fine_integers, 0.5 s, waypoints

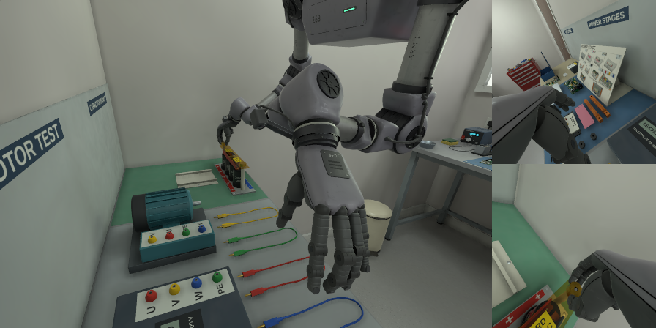R 214 -556 135, 1 0 -100, 34 -94 0, 21, tips 11 37 121, 23 70 125, 5 74 125, -12 42 57, -28 39 52. L 358 348 275, 20 -1 -98, -9 -100 -1, 96, tips 15 12 123, 26 -105 124, 5 -106 125, -16 -106 122, -40 -102 103. Base. Camera 516 551 499, -33 -86 -39, -94 35 2
21427,-55566,13514,30921,5412,181,2054,1102,3654,12132,2256,7015,12515,500,7401,12536,-1166,4188,5675,-2753,3922,5175,35780,34796,27549,-31190,1418,-3167,9600,1503,1198,12309,2592,-10542,12444,500,-10619,12530,-1612,-10634,12168,-3972,-10202,10318,0,0,0

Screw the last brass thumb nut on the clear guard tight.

21347,-55409,13451,31377,-824,60,261,2038,5637,11299,2070,5266,12014,500,5421,11849,-1160,4227,5641,-2737,3958,5112,35634,34864,27517,-31193,1421,-3142,9600,1500,1195,12310,2592,-10540,12445,500,-10616,12531,-1612,-10634,12168,-3972,-10201,10319,1,0,1
